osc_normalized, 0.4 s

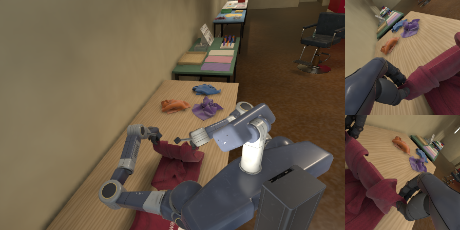R 448 -30 1017, 16 -7 -98, 90 -39 17, 3, tips 17 41 122, 21 59 125, 4 59 125, -13 54 122, -27 56 109. L 600 123 1017, 12 -13 -98, -67 72 -18, 3, tips 16 -38 124, 21 -56 126, 4 -56 125, -12 -49 122, -28 -50 110. Base. Camera -324 421 1801, 77 -35 -54, -46 -88 -9

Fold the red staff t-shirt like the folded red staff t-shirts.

[0.007, -0.008, -0.003, 0.000, 0.000, 0.000, 1.00, 0.000, 0.000, 0.000, 0.000, 0.000, 0.000, 0.000, 0.000, 0.000, 0.000, 0.000, 0.000, 0.000, 0.000, 0.000, 0.007, -0.008, -0.003, 0.000, 0.000, 0.000, 1.00, 0.000, 0.000, 0.000, 0.000, 0.000, 0.000, 0.000, 0.000, 0.000, 0.000, 0.000, 0.000, 0.000, 0.000, 0.000, 0.001, -0.003, 0.000]
